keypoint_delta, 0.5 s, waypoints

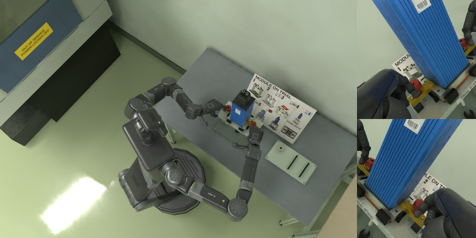R 230 1769 613, -2 93 36, 31 -34 89, 28, tips 15 15 124, 15 73 125, 6 43 74, -10 41 66, -22 39 59. L 67 1769 746, 37 93 6, -81 35 -48, 28, tips 15 -15 124, 16 -74 125, 6 -44 74, -10 -41 66, -21 -39 60. Base. Camera 2026, -10 92 37, 99 10 0

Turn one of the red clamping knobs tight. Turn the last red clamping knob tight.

R505501532498501496500498504t500500500i500509500m500500499r500500500l500500500 L522501521497502498504500503t500500500i498493501m500500499r500500500l500500500 B500500501
